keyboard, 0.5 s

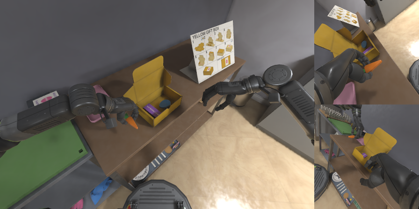R 234 422 340, -30 95 -8, -91 -26 33, 41, tips 15 19 125, 21 74 126, 4 75 125, -12 74 122, -27 77 110. L -118 460 296, 0 100 0, -73 0 -68, 25, tips 15 -25 124, 23 -65 125, 6 -66 125, -10 -41 57, -22 -41 52. Base. Head 0 49. Camera 1394, 0 77 63, 100 0 0

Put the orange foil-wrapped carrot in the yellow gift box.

R> d1 f1 w1 L> d72 f4 w85 q1 x15 ring 0 -1 0
